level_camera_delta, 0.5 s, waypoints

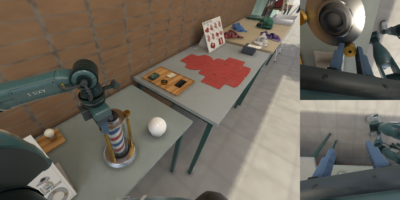R 401 241 77, 0 100 -1, -46 -1 -89, 64. L -161 394 306, 0 100 -1, 64 -1 -77, 25. Base. Head 22 41. Camera 672, 0 66 75, 100 0 0

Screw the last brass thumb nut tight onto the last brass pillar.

R500500500 L500501500500499500515
